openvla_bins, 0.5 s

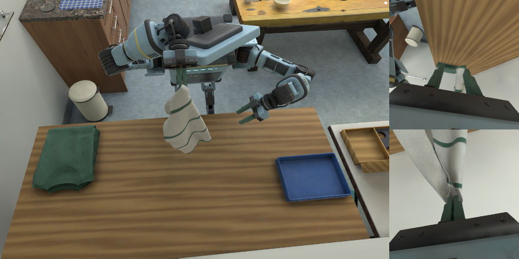R -39 -142 755, 9 99 -7, 99 -9 6, 3. L 211 -59 1030, -71 40 58, 10 87 -48, 45. Base. Camera 1172, 1 -49 -87

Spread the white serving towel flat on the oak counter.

128 127 126 128 128 128 13 128 128 128 128 128 128 105 128 128 128
